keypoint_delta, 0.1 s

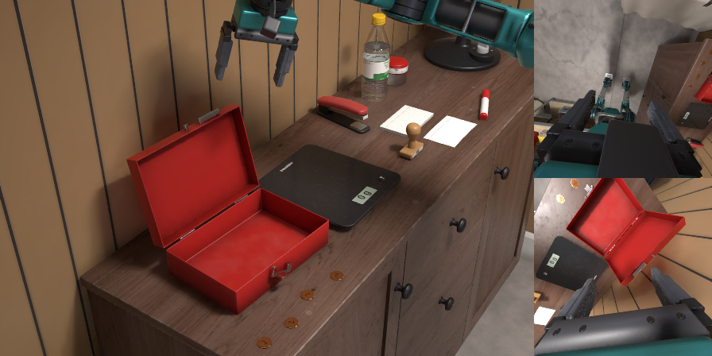R -42 534 1129, -27 96 7, -94 -25 -22, 94. L 432 445 669, 0 100 0, -81 0 59, 94. Camera 853, -1 55 83, 100 2 0

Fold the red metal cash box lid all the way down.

R482519501498502482496491554 L500500500
